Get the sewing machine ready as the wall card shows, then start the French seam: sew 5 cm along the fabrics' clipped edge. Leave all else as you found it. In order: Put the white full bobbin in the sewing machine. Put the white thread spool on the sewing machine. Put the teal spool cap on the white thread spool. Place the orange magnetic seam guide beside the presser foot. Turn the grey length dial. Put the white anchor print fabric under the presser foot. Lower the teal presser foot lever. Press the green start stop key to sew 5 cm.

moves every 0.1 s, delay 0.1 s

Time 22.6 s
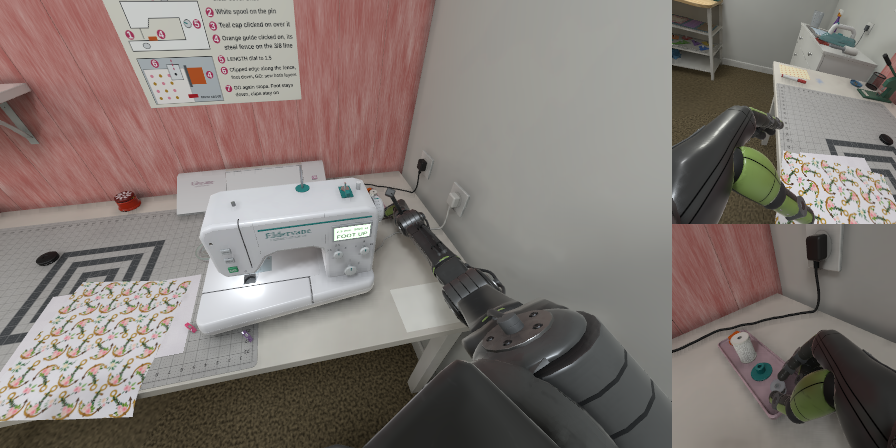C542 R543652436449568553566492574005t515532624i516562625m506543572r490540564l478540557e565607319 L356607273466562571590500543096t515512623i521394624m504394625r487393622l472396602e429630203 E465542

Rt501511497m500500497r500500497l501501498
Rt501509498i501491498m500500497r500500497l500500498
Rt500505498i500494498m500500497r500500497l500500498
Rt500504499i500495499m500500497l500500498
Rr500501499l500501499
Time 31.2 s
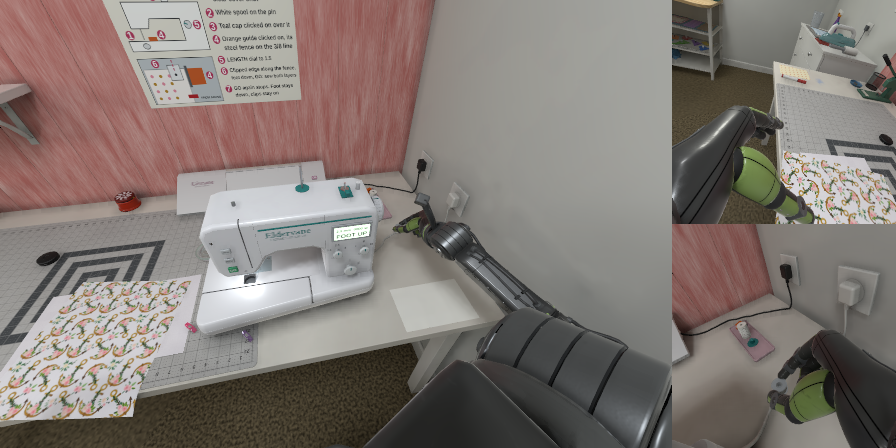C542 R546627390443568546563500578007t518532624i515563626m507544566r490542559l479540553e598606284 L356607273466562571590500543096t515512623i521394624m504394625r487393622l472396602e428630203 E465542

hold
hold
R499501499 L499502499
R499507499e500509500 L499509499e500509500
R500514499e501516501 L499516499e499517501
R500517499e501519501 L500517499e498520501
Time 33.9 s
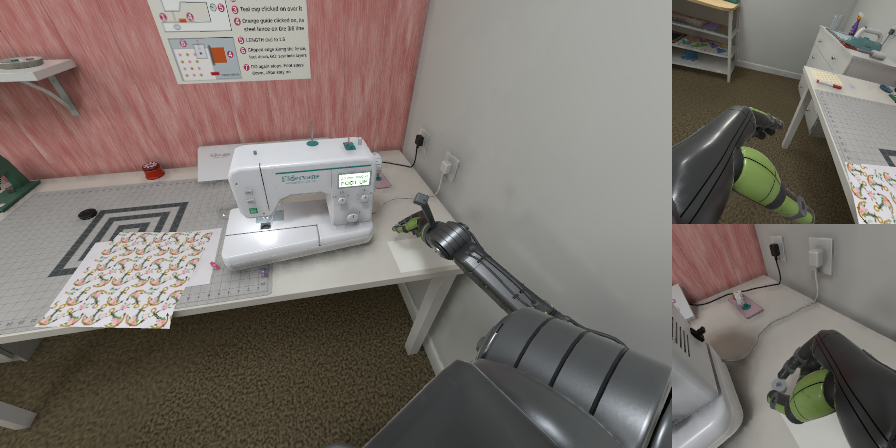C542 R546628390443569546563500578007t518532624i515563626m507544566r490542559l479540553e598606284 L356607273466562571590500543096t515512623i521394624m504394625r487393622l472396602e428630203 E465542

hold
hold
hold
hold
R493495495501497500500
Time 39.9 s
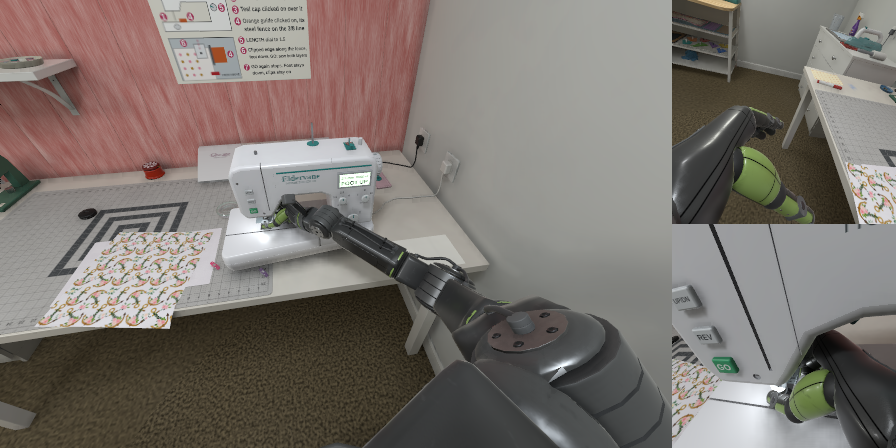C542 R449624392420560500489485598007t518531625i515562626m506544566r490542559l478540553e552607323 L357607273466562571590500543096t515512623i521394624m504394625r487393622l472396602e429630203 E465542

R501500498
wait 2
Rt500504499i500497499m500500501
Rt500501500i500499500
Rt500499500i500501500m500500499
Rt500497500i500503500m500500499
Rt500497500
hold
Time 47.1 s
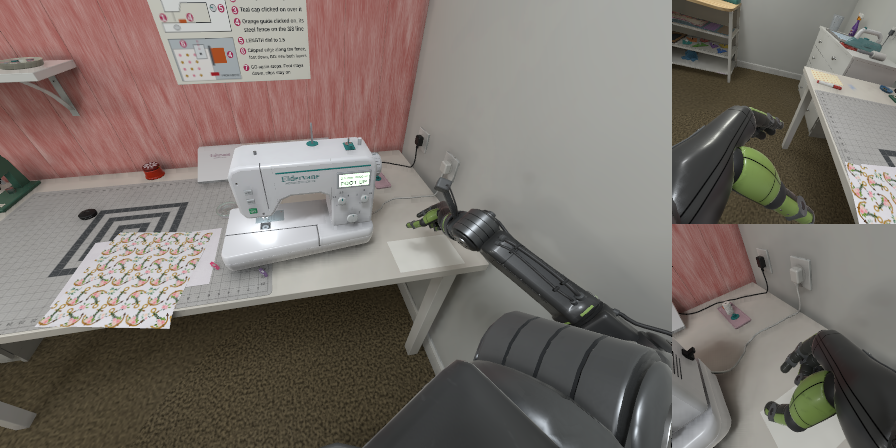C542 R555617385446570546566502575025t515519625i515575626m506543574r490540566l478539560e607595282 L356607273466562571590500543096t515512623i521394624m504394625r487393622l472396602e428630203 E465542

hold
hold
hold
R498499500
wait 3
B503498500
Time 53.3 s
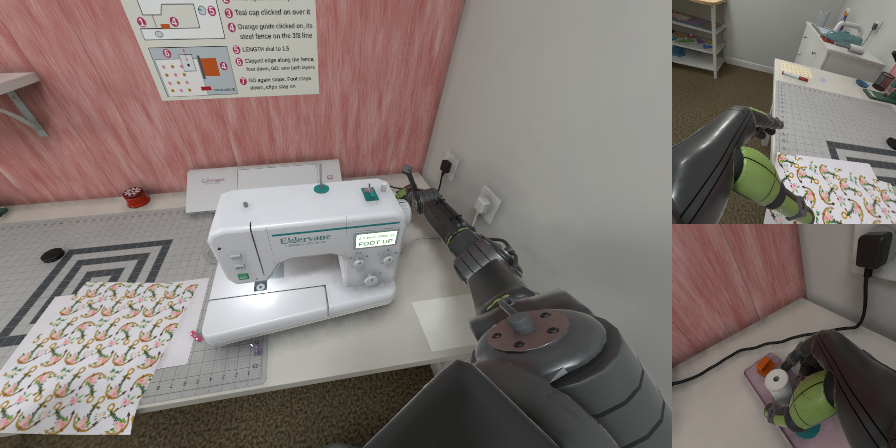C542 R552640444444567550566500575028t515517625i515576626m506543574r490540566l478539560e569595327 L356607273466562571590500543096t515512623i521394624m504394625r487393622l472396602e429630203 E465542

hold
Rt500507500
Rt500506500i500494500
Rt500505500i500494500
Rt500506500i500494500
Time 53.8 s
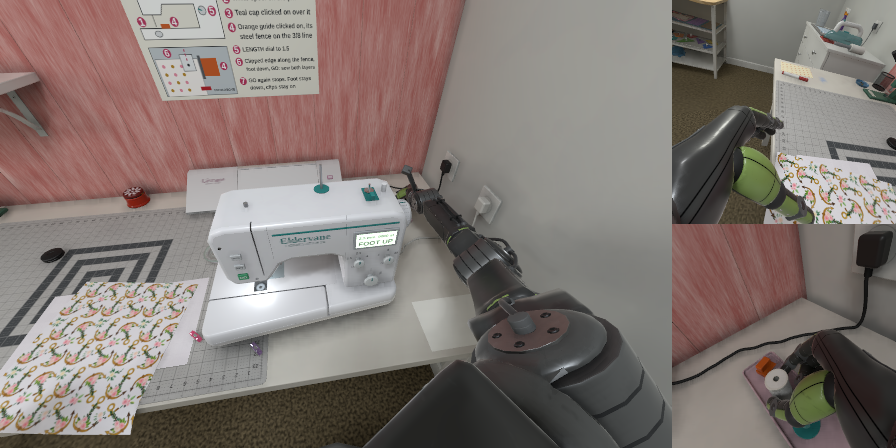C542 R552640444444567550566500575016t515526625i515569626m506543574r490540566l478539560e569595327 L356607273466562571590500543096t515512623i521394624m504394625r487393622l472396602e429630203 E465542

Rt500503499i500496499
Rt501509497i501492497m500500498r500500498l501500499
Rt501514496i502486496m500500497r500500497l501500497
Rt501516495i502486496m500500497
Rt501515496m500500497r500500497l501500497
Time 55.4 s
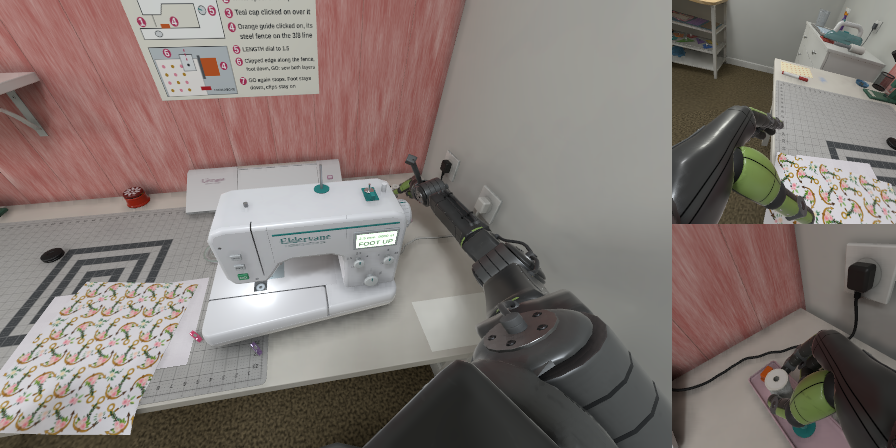C542 R553629439444567550566500575013t515528624i515567625m506544563r490541557l479540552e579594322 L356607273466562571590500543096t515512623i521394624m504394625r487393622l472396602e429630203 E465542

R504464467500498500500
R503464467r500502499l500501499
R503465467499497501500
R503465467
R503465467500497500500
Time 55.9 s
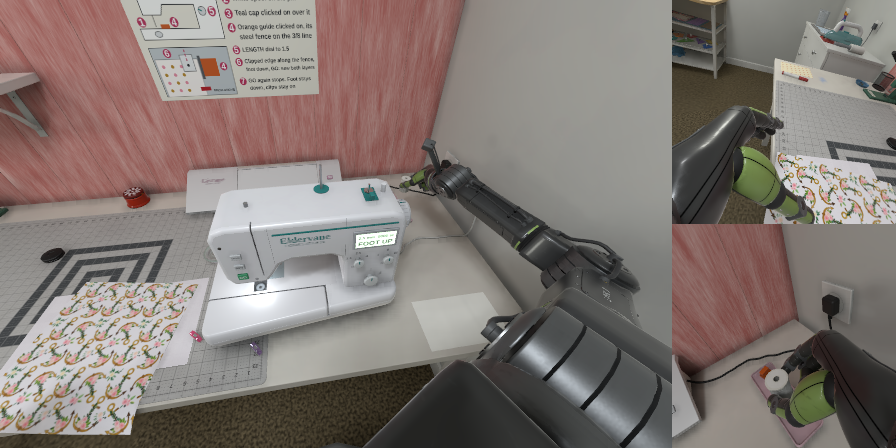C542 R555610422443567548564500577013t515528624i515567625m506545563r490543556l478542551e599582311 L356607273466562571590500543096t515512623i521394624m504394625r487393622l472396602e428630203 E465542

R504465467
R505467469500498500500
R504473476
R502481483
R501490491499499500500
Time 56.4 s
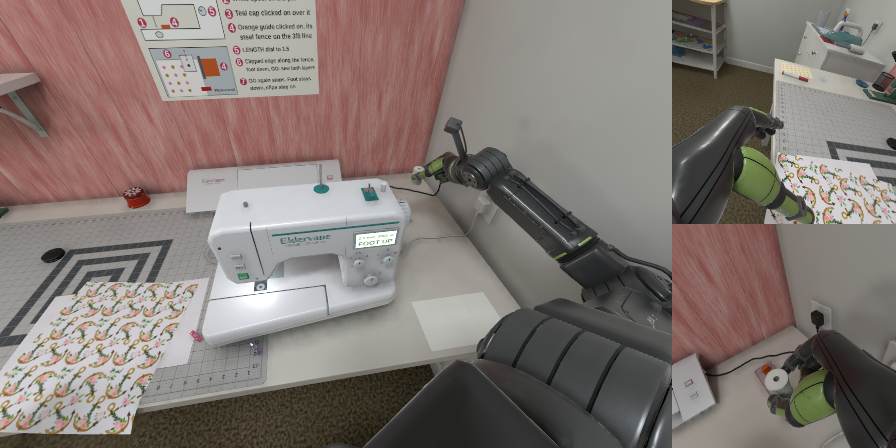C542 R557592406442567547562499579013t515528624i515567625m506545563r490543556l478542551e606583300 L356607273466562571590500543096t515512623i521394624m504394625r487393622l472396602e428630203 E465542

hold
hold
hold
B499500500
B493504500
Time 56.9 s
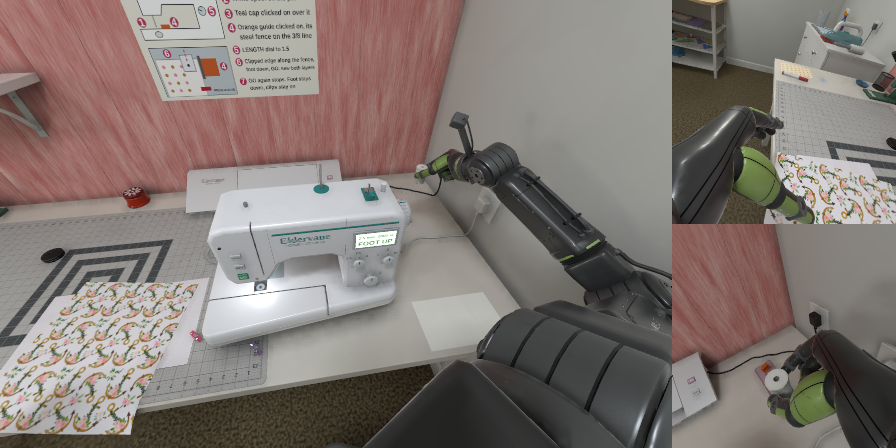C542 R558590404441567545561500579013t515528624i515567625m506545563r490543556l478542551e606583299 L356607273466562571590500543096t515512623i521394624m504394625r487393622l472396602e428630203 E465542

B484510499
B480512498
B485508499
hold
hold
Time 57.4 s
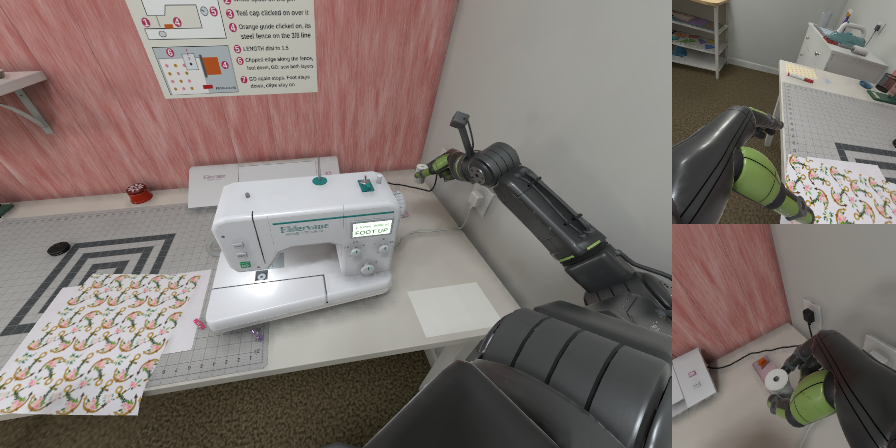C541 R558589404441567546561499579013t515528624i515567625m506545563r490543556l478542551e606584301 L356607273466561572590500543096t515512623i521394624m504394625r487393622l472396602e428630204 E465542

hold
hold
hold
hold
hold
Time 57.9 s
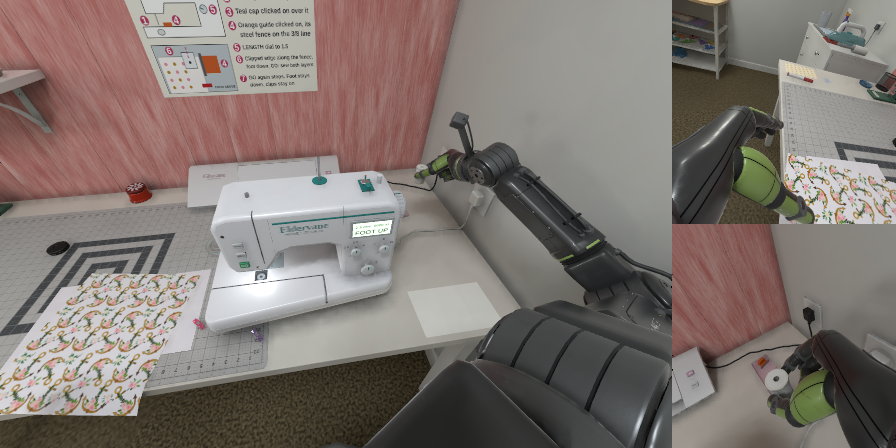C542 R558590404441567545561500579013t515528624i515567625m506545563r490543556l478542551e606583299 L356607273466562571590500543096t515512623i521394624m504394625r487393622l472396602e428630202 E465542

hold
hold
R498498499
R495490495
R490481491500499500500
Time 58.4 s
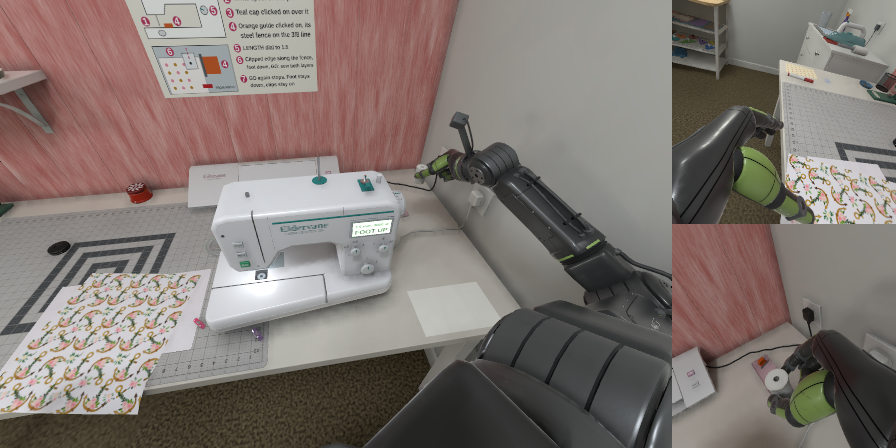C542 R558590404441567545561500579013t515528624i515567625m506545563r490543556l478542551e606583299 L356607273466562571590500543096t515512623i521394624m504394625r487393622l472396602e428630203 E465542

R484471487500498500500
R480464484500497500500 L499500499
R478460482500497500500
R478459481500497500500
R478460481500497500500
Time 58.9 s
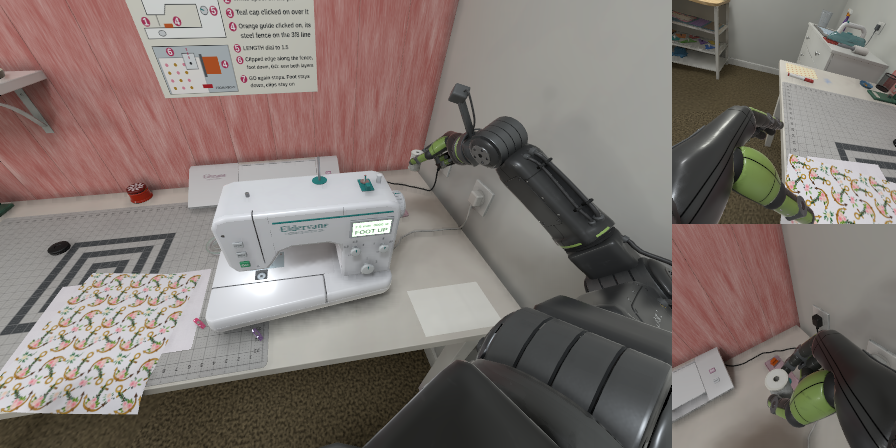C542 R549574397440567543558500581013t515528624i515567625m506545563r490543556l478542551e606579303 L356607273466562571590500543096t515512623i521394624m504394625r487393622l472396602e428630203 E465542

R477460481500497500500
R475462480500497500500
R472465480500497500500
R467471479500497500500
R463478478
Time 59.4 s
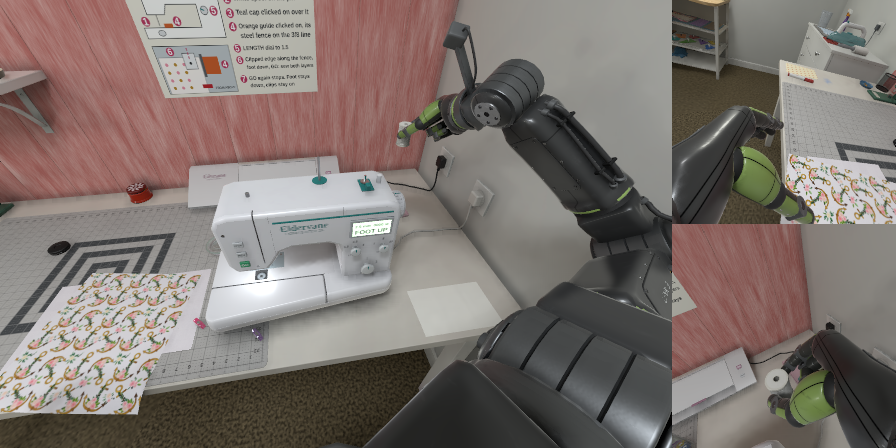C542 R536553386437567540554500584013t515528624i515567625m506545563r490543556l478542551e605565311 L356607273466562571590500543096t515512623i521394624m504394625r487393622l472396602e428630203 E465542

R460487478
R457495478500499500500
R456502478e486461511
R458506480
R466506484
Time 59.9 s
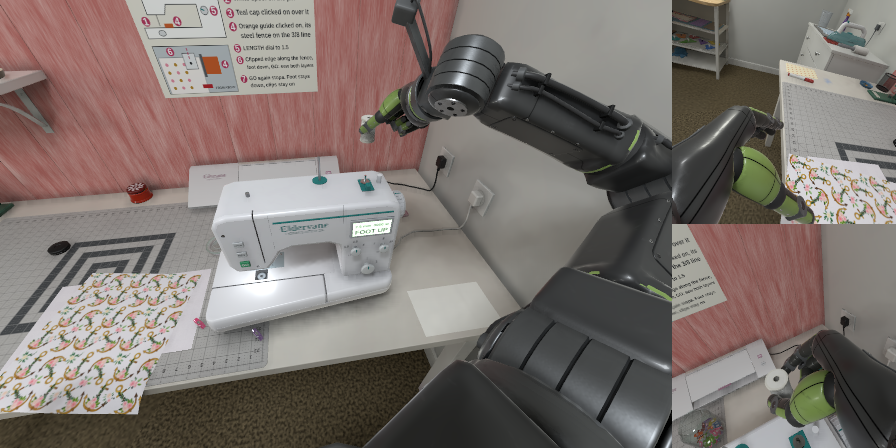C542 R514548374437567540553500585013t515528624i515567625m506545563r490543556l478542551e600542317 L356607273466562571590500543096t515512623i521394624m504394625r487393622l472396602e428630203 E465542

R477503489
R488501494
hold
hold
R501499499
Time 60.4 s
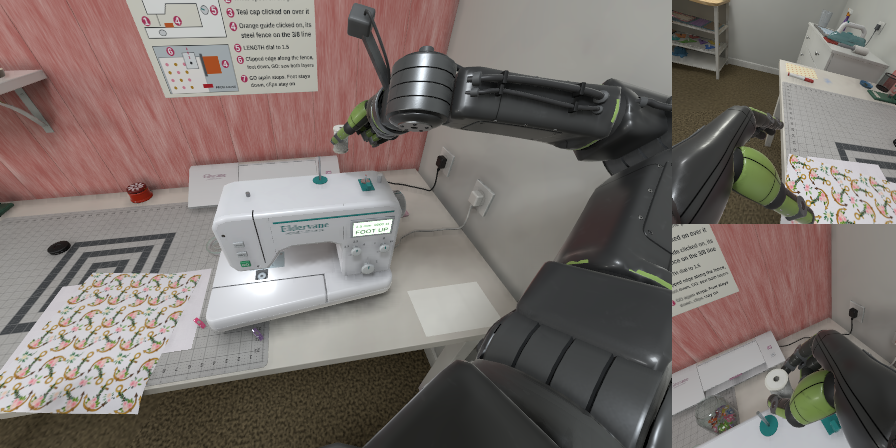C542 R503550370437567539553500585013t515528624i515567625m506545563r490543556l478542551e594531320 L356607273466562571590500543096t515512623i521394624m504394625r487393622l472396602e429630203 E465542

R499499499
R495499498
R491499497
R485498496
R480498496501500500500
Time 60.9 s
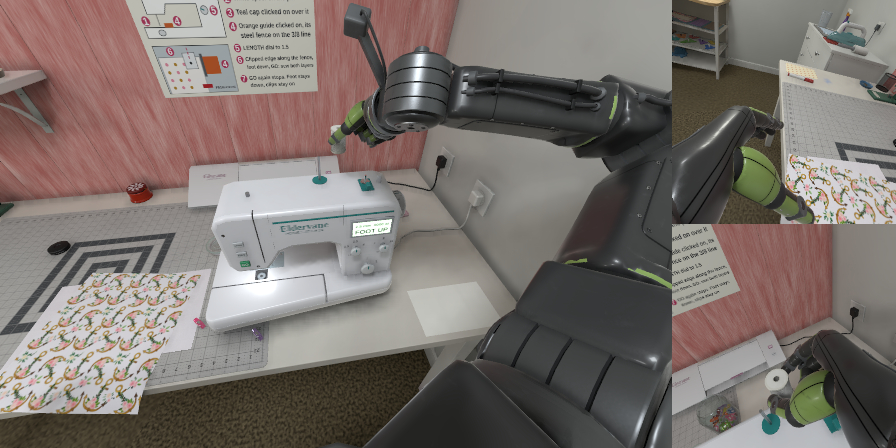C542 R501550369437567539552500585013t515528624i515567625m506545563r490543556l478542551e593529320 L356607273466562571590500543096t515512623i521394624m504394625r487393622l472396602e428630203 E465542

R479500496502499500500
R482502496
R490504497
R497506499
R501506499
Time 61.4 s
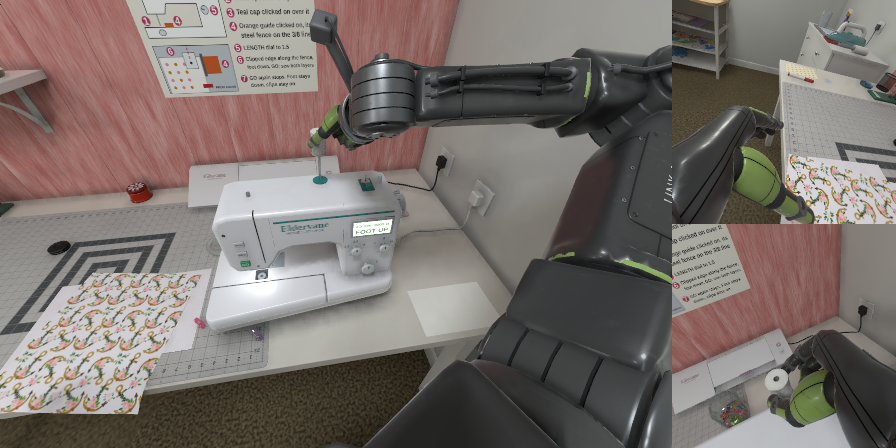C542 R492551368436566540552499585013t515528624i515567625m506545563r490543556l478542551e585521323 L356607273466562571590500543096t515512623i521394624m504394625r487393622l472396602e429630203 E465542

R501505499
R500503499
R500502499
hold
hold
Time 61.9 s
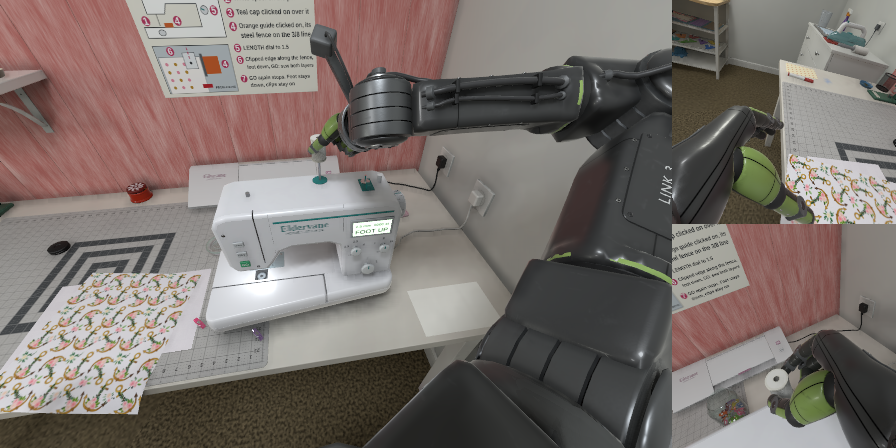C542 R492554368436566540552499586013t515528624i515567625m506545563r490543556l478542551e585522324 L356607273466562571590500543096t515512623i521394624m504394625r487393622l472396602e429630203 E465542

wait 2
R499502499
R499506499
R500511499
R500515499
R500516499
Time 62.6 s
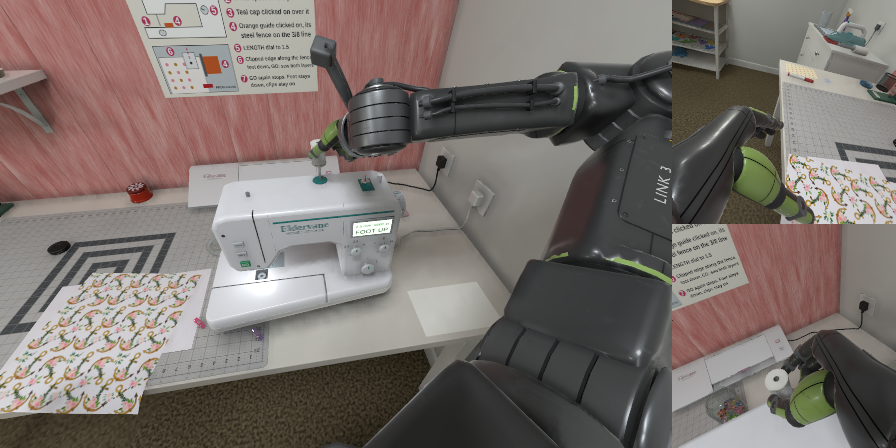C542 R492557368436566540552499586013t515528624i515567625m506545563r490543556l478542551e585523324 L356607273466562571590500543096t515512623i521394624m504394625r487393622l472396602e429630203 E465542

R500515499
R500511499
R500508499
R500505499
R500503499
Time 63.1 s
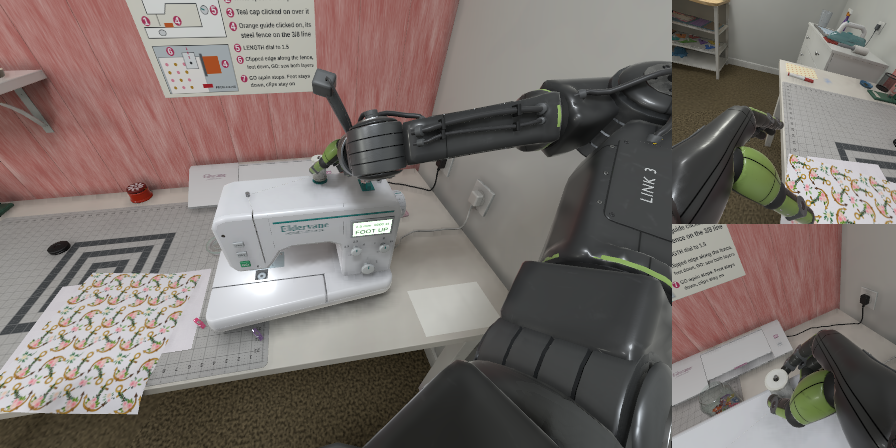C542 R492565368436566540552499586013t515528624i515567625m506545563r490543556l478542551e584525326 L356607273466562571590500543096t515512623i521394624m504394625r487393622l472396602e429630203 E465542

hold
hold
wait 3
R500500499
hold
hold
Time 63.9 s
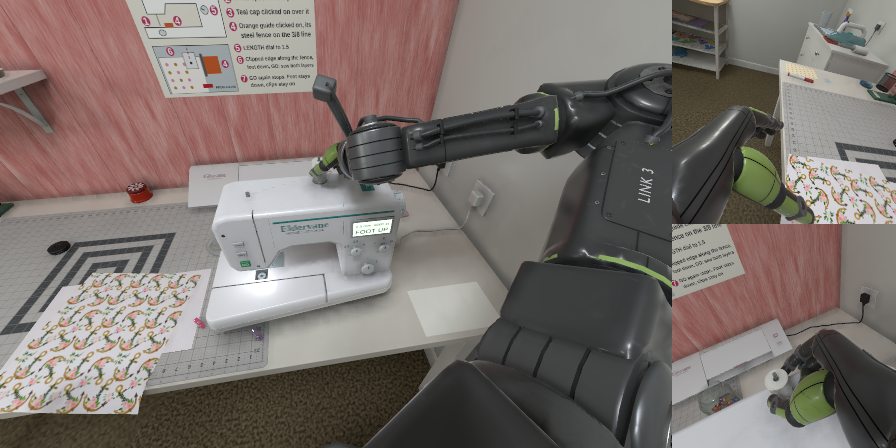C542 R492566368436566540552499586013t515528624i515567625m506545563r490543556l478542551e584526326 L356607273466562571590500543096t515512623i521394624m504394625r487393622l472396602e429630203 E465542

Rt500511497i501490497
Rt500504499i500496499
Rt500499500i500501500
Rt500497500i500503500
Rt500495500i501505500
Rt499491500i500508500m500499505r500498504l501498504
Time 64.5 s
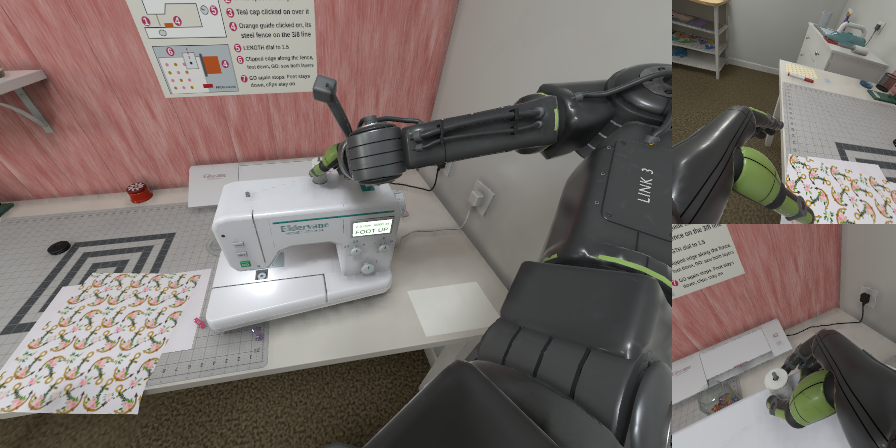C542 R492566368436566540552499586017t516526624i515570625m506545563r490543556l478542551e584526326 L356607273466562571590500543096t515512623i521394624m504394625r487393622l472396602e429630203 E465542

Ri500505500m500498507r500499504l500499503
Rt500496500m500499509r500498507l501498506
Rt500499500m500500506l500499502
Rm500501504r500500504l500500502
R501498499m500500502r500500502l500500502
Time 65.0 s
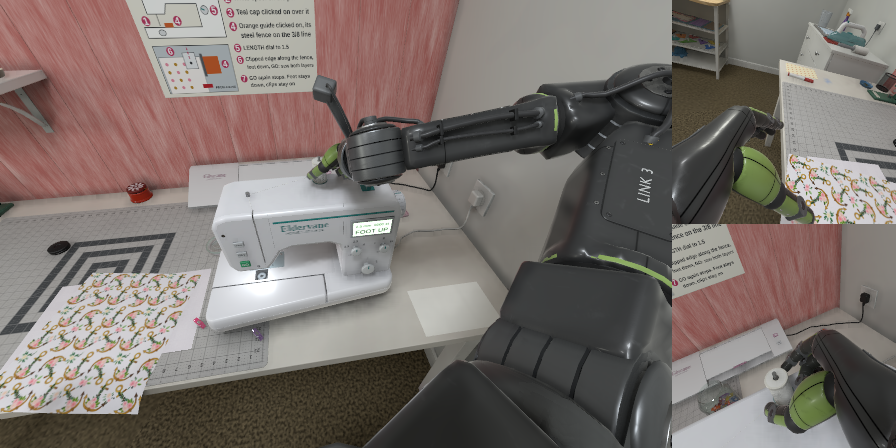C542 R492566368436566540552499586026t515518624i515576625m506543572r490541563l478539556e584526326 L356607273466562571590500543096t515512623i521394624m504394625r487393622l472396602e429630203 E465542

R506497497m500500502r500500502
R514495494
R525490496500501500500r500500502l500500502
R534485500
R538481507499501499500
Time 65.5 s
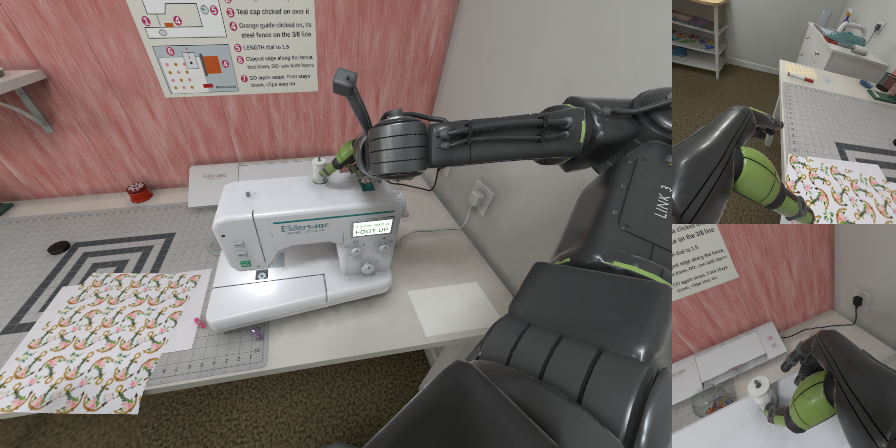C542 R500563367437566540553499585026t515518624i515576625m506543574r490541566l478539559e591531323 L356607273466562571590500543096t515512623i521394624m504394625r487393622l472396602e429630203 E465542

R539479515l501500501
R540481519499502499500
R541487521
R540498521499502499500
R540509521e507538486
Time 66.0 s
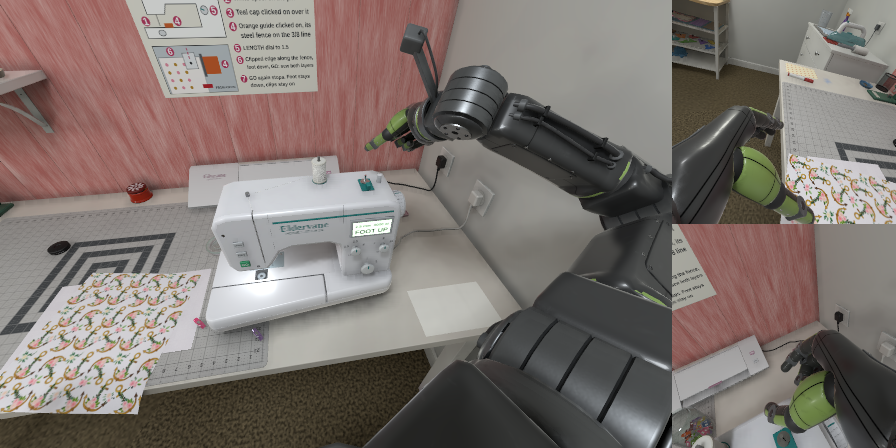C542 R523555376438568540554500584026t515518624i515576625m506543574r490541566l479539560e603553314 L356607273466562571590500543096t515512623i521394624m504394625r487393622l472396602e428630203 E465542

R537520521500502499500e507538483
R534529519500502499500
R529533518500502499500
R527535518500502499500
R525536519500502500500
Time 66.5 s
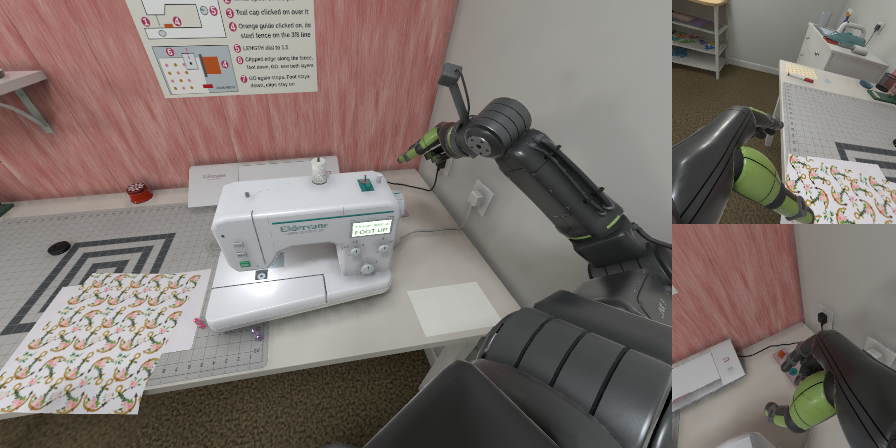C542 R542570387440569541557500582026t515518624i515576625m506543574r490541566l479539560e606575305 L356607273466562571590500543096t515512623i521394624m504394625r487393622l472396602e428630203 E465542

R524537519500503500500e501518485
R521538521e501512488
R517538523500503499500e500508494
R513539525500504499500e498505500
R510538526500504500500e497502504
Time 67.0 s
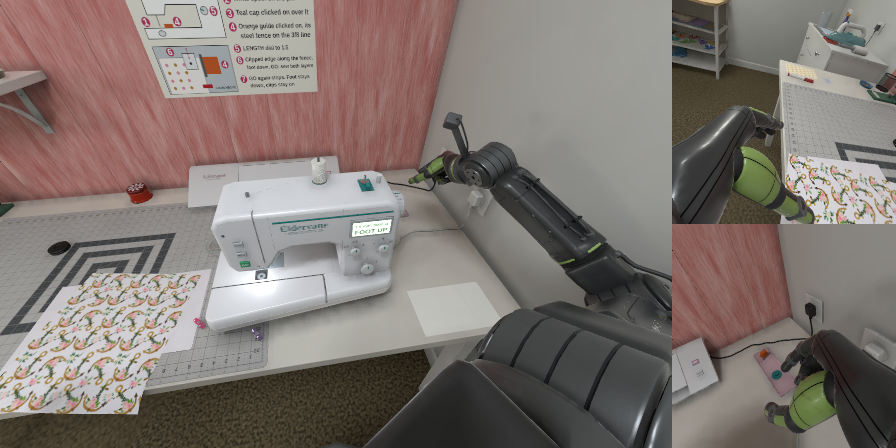C542 R554591400443570543560500580026t515518624i515576625m506543574r490541566l479539560e606584299 L356607273466562571590500543096t515512623i521394624m504394625r487393622l472396602e428630203 E465542

R507537527501504500500e495499510
R503538528500504500500
R500538529500504500500
R498537530500505500500
R497537530500505500500
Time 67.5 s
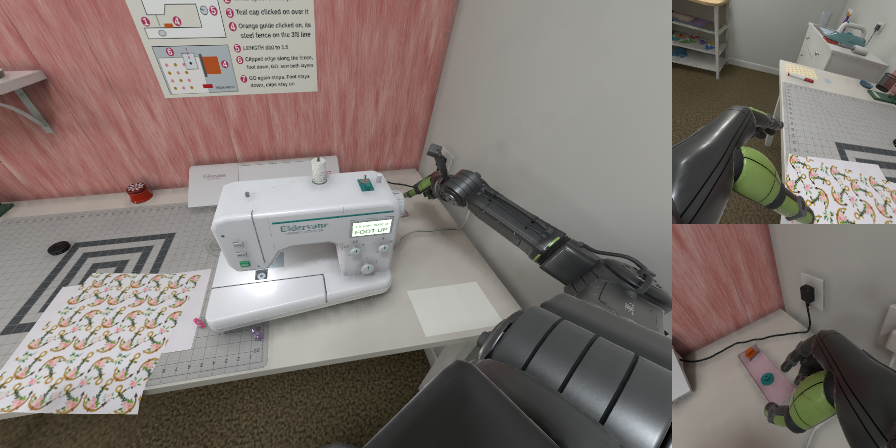C542 R557614415446570546566501575026t515518624i515576625m506543574r490541566l479539560e603584305 L356607273466562571590500543096t515512623i521394624m504394625r487393622l472396602e428630203 E465542

R497536530501505500500
R496536530501505499500
R495535529500504499500
R496528524500504500500
R497518516
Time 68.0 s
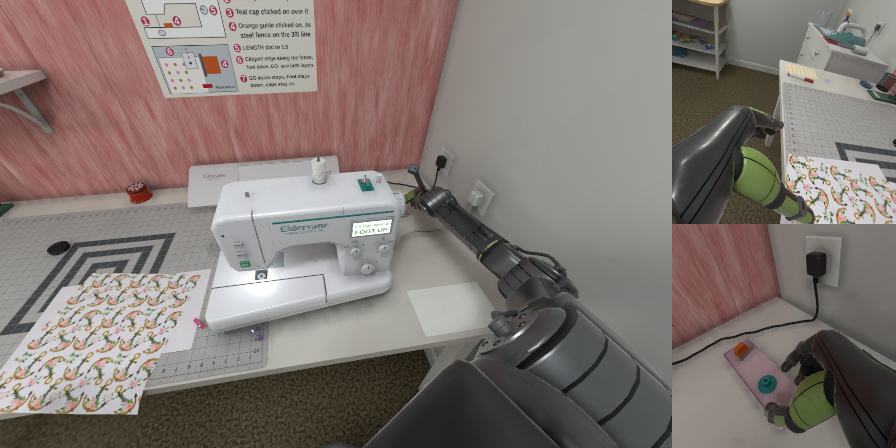C542 R556635431450571550571500571026t515518624i515576625m506543574r490541566l479539560e586595316 L356607273466562571590500543096t515512623i521394624m504394625r487393622l472396602e428630203 E465542

R498507508
R500500502
hold
R500497499500501500500
hold
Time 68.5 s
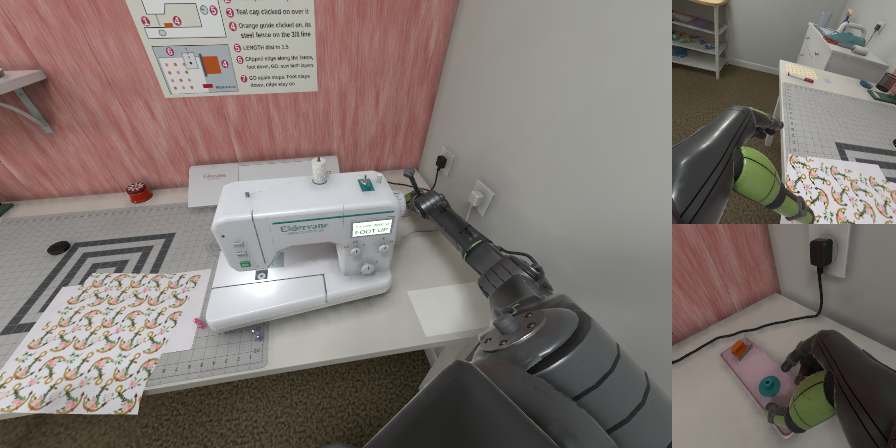C542 R555639435451571551572500569026t515518624i515576625m506543574r490541566l479539560e579598319 L356607273466562571590500543096t515512623i521394624m504394625r487393622l472396602e428630203 E465542

hold
hold
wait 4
R498501506t500505500i500496500
R496504512
R495508512t500505500i500496500
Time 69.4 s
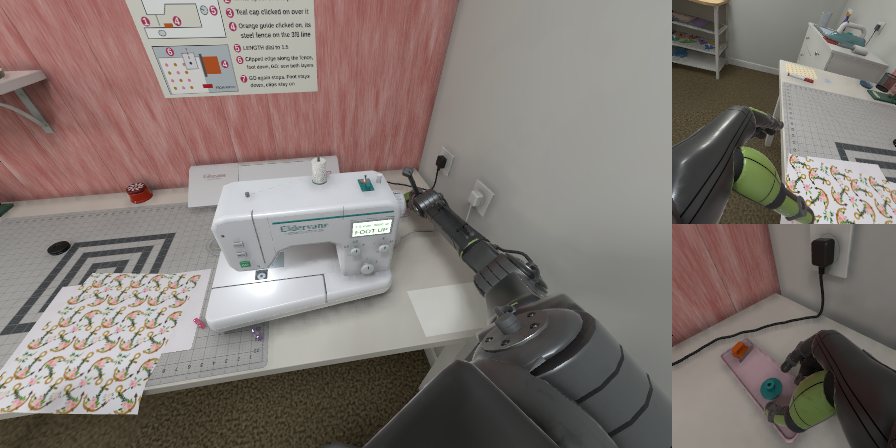C542 R555640437451571551573500569023t515520624i515574625m506543574r490541566l479539560e577598320 L356607273466562571590500543096t515512623i521394624m504394625r487393622l472396602e428630203 E465542

R495510510t500504500i500496500
R496509506t500504500i500496500
R498505502i500496500
R499502500t500504499i500497499m500500499r500500499l500500499
Rt500501500i500499500m500501500r500499500l500499500
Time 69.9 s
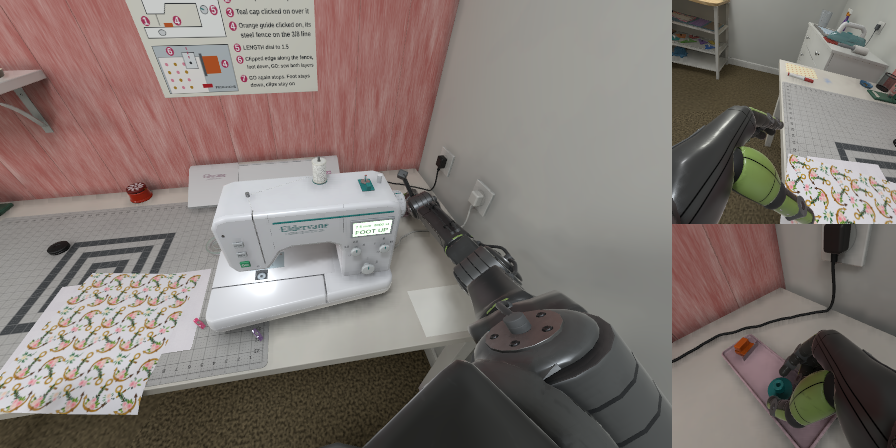C542 R553645441451571551572500569015t515526624i515568625m506543574r490541566l479539560e569598325 L356607273466562571590500543096t515512623i521394624m504394625r487393622l472396602e429630203 E465542

Rt500504499i500496499m500500499r500500499l500500499
Rt501509498i501492498m500500497r500500497l500500498
Rt500503500i500497500m500500501r499500500l500500501
Rt499501501i499500501r500500501l500500501
Rt499499500i499502501m500500502
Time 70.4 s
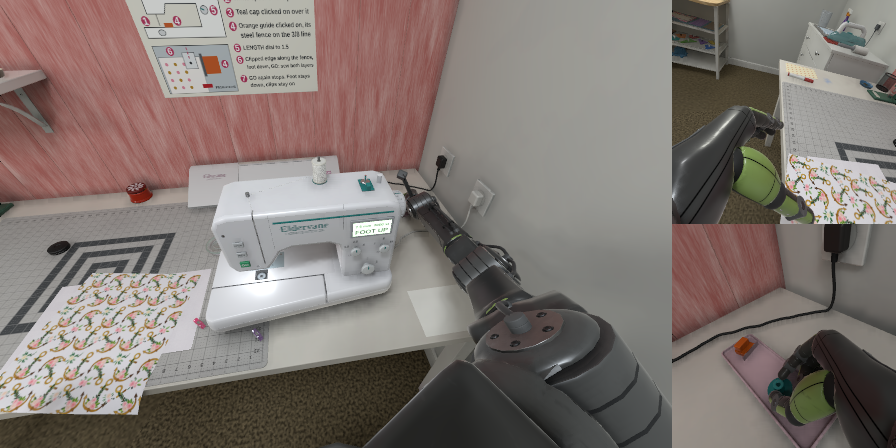C542 R553645441451571551573500569007t516532624i516563624m506543573r490540565l479539559e569598325 L356607273466562571590500543096t515512623i521394624m504394625r487393622l472396602e429630203 E465542

Rt500507498i500494498m500500498r500500498l500500498
Rt501513496i502487496m500500497r500500497l501500497
Rt500499501i500500501m500500501r500500501l501500500
Rt500502500i500498500m500500501r500500501
Rt501508498i501493498m500500499r500500499l500500499
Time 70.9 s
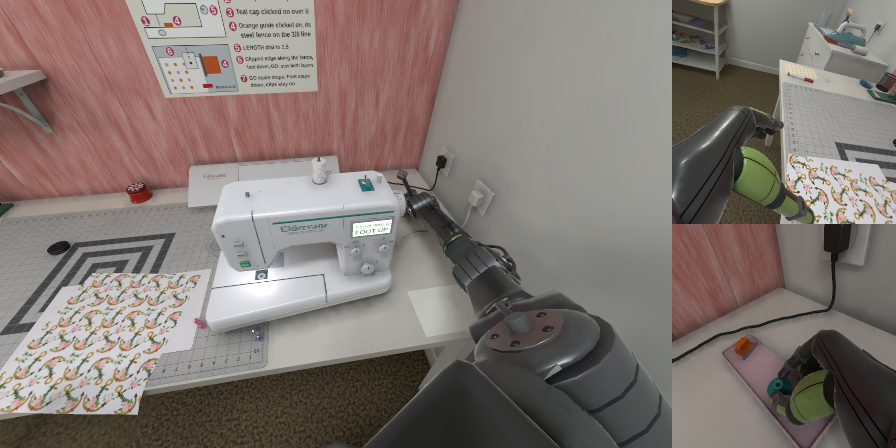C542 R553645441451571551573500569006t515532624i515563625m507543573r490540565l479539558e569598325 L356607273466562571590500543096t515512623i521394624m504394625r487393622l472396602e429630203 E465542

Rt501512496i502489496m500500497r500500497
Rm500500497
Rm500500497r500500497l501501498
Rm500500497r500500497l501501498
R500497499m500500497l501501498
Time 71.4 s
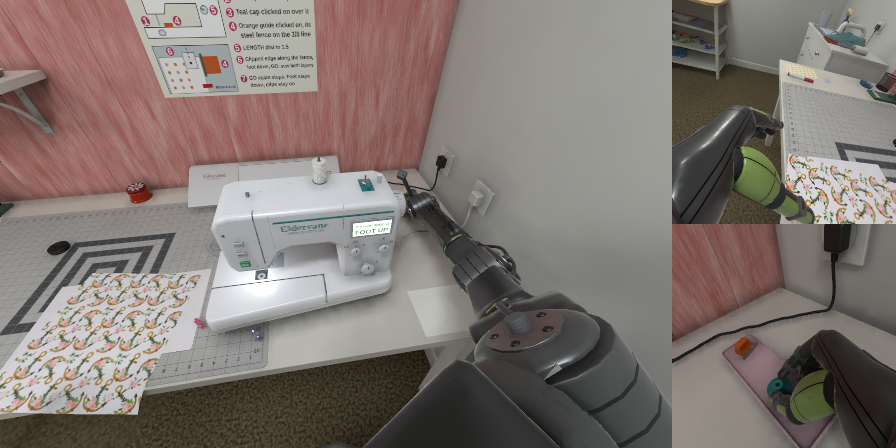C542 R553645441451571551573500569006t515532624i516563625m507544570r490540562l479540556e569598325 L356607273466562571590500543096t515512623i521394624m504394625r487393622l472396602e429630203 E465542

R500493499m500500497r500500497l500500498
R500486498
R501477494m500500497r500501497l500500498
R502468488500499500500
R503463480500498500500e535489486
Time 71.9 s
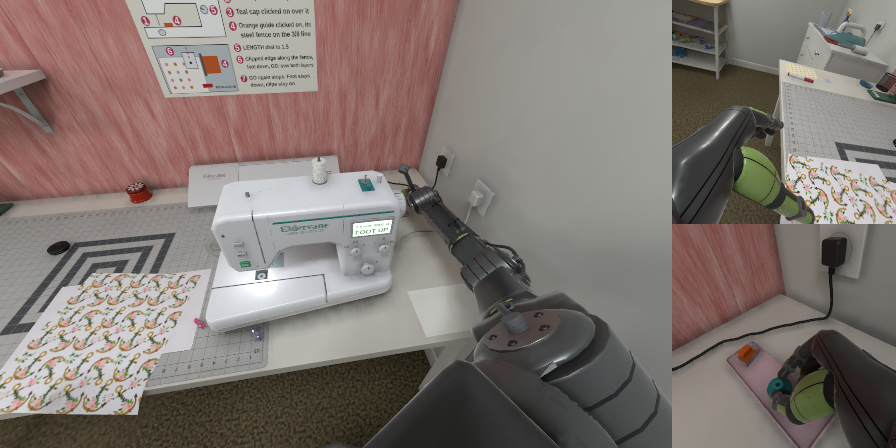C542 R553638440451571551573500569006t515533624i516563625m507544565r490541558l479540553e572597324 L356607273466562571590500543096t515512623i521394624m504394625r487393622l472396602e429630203 E465542

R504460472500498500500m500501498r499501499l500501499
R503460469500497500500
R503459469500496501500
R503459469r500501499l500501499
R502460469500497500500
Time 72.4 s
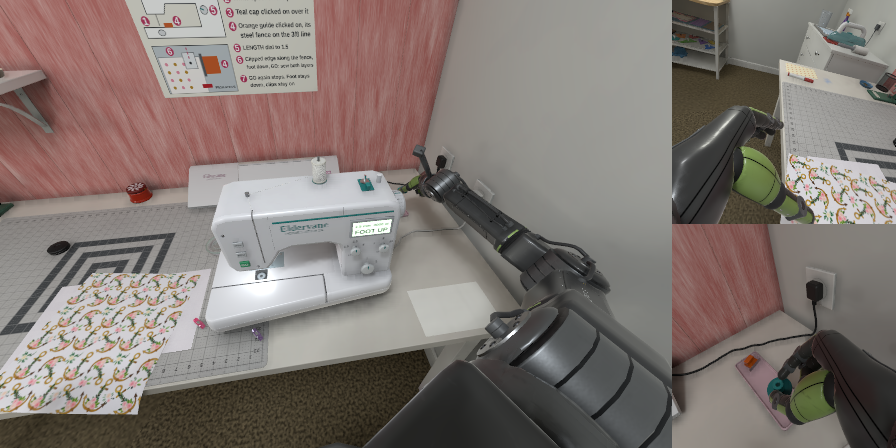C542 R555616425449570550570500572007t515533624i516563625m507545563r490542557l478541552e592588315 L356607273466562571590500543096t515512623i521394624m504394625r487393622l472396602e428630203 E465542

R499460469500496500500
R497459470499496500500
R496458471499496500500
R494458472500496500500
R491459473500496500500
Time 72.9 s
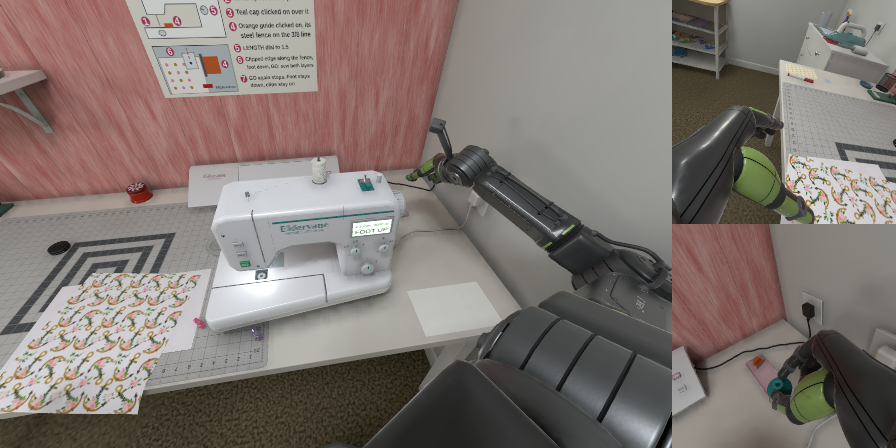C542 R554594409447571546565500576007t515533624i516563625m507545563r490542556l478542551e604579306 L356607273466562571590500543096t515512623i521394624m504394625r487393622l472396602e428630203 E465542

R488459474499496500500e503495498
R485459475499496500500e502490503
R482459476500496500500e501487506
R480459478500496500500
R478460479500496500500
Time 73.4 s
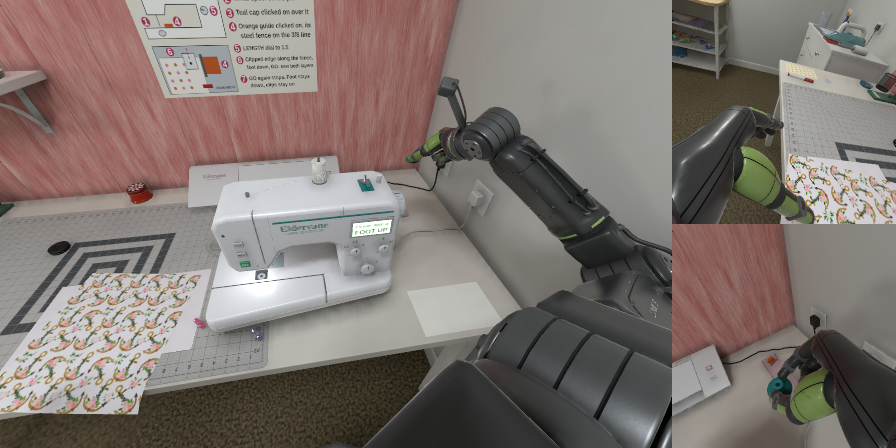C542 R546572395444571543560499580007t515533624i516563625m507545563r490542556l478542551e605577306 L356607273466562571590500543096t515512623i521394624m504394625r487393622l472396602e428630203 E465542

R474463478500495501500
R471466477499495501500
R467471477499496500500
R463478477500497499500
R459488477500498500500
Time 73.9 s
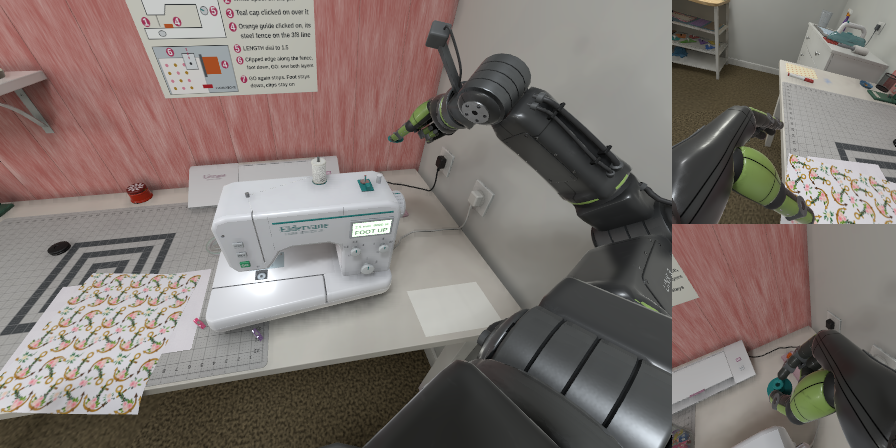C542 R530555383440571538554500584007t515533624i516563625m507545563r490542556l478542551e604562312 L356607273466562571590500543096t515512623i521394624m504394625r487393622l472396602e428630203 E465542

R457497477
R456504478500499500500
R457507479e480456511
R465507483
R475504488
